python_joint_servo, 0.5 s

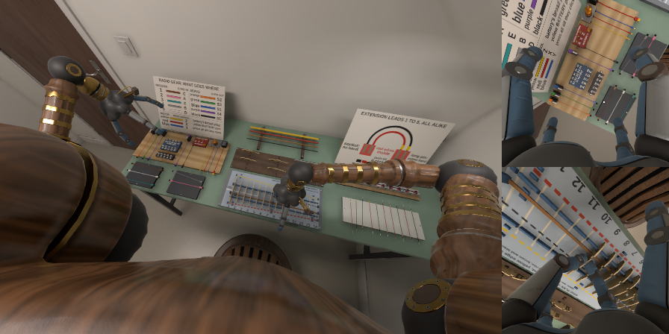R joints 39 73 -121 131 56 -79 9, 394 -69 852, -1 2 -100, -2 100 2, 0, tips 0 -8 179, 132 0 168, 0 10 180, -132 0 168. L joints 95 59 -67 103 79 -104 70, 520 633 1063, 21 -27 -94, -37 -91 18, 195, tips 0 110 179, 110 0 179, 0 -110 179, -110 0 179. Torso joints 406. Base. Camera 100 20 1634, 48 13 -87, 25 -97 0
right.servo_j([0.689, 1.266, -2.113, 2.290, 0.978, -1.372, 0.148])
right.gripper.move(0.000)
right.move_thumb(0.000, -0.008, 0.179)
right.move_index(0.132, 0.000, 0.168)
right.move_middle(0.000, 0.010, 0.180)
right.move_ring(-0.132, 0.000, 0.168)
left.servo_j([1.660, 1.028, -1.169, 1.793, 1.375, -1.823, 1.224])
left.gripper.move(0.195)
left.move_thumb(0.000, 0.110, 0.179)
left.move_index(0.110, 0.000, 0.179)
left.move_middle(0.000, -0.110, 0.179)
left.move_ring(-0.110, 0.000, 0.179)
torso.move(0.406)
base.move(0.000, 0.000, 0.000)

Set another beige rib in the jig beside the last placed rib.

right.servo_j([0.688, 1.265, -2.114, 2.289, 0.978, -1.372, 0.148])
right.gripper.move(0.005)
right.move_thumb(0.000, -0.011, 0.180)
right.move_index(0.133, 0.000, 0.168)
right.move_middle(0.000, 0.014, 0.180)
